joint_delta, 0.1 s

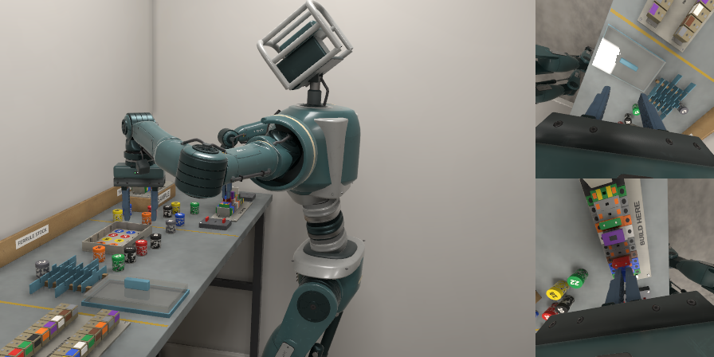R joints 95 65 -108 110 -92 76 -54, 419 -306 960, 0 1 -100, -99 -16 0, 6. L joints 125 87 -115 125 -82 98 -26, 327 370 1080, -1 0 -100, 90 43 -1, 50. Torso joints 457. Base. Camera -358 1384 1457, 34 -91 -23, -93 -35 4

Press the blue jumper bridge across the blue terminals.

R495497499497497494498494 B500500500
